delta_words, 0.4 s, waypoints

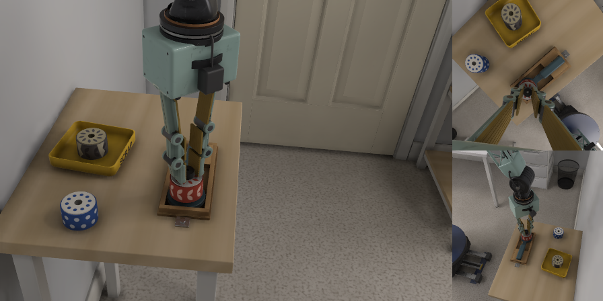R -29 526 661, 0 100 0, 79 0 61, 23. Camera 609, 4 60 80, 100 -7 0

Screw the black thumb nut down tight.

R right 0 cw 39 close 11
